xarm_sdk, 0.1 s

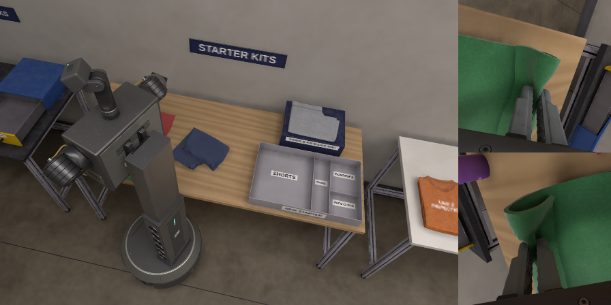R 445 -206 60, 69 25 -67, -63 -23 -74, 8. L 392 -45 61, 70 26 -67, 63 24 74, 7. Base. Camera -756 520 1681, 27 -52 -81, -85 -52 5
right.set_servo_cartesian([444.5, -206.5, 59.6, -132.3, 0.1, -69.9])
right.set_gripper_position(58)
left.set_servo_cartesian([392.3, -45.0, 60.5, 132.0, -0.1, 110.7])
left.set_gripper_position(56)
base.move(0.0, 0.0, 0.0)

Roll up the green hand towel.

right.set_servo_cartesian([445.9, -205.1, 59.1, -132.2, -0.1, -69.9])
right.set_gripper_position(31)
left.set_servo_cartesian([393.0, -44.3, 60.1, 132.1, -0.1, 110.8])
left.set_gripper_position(34)
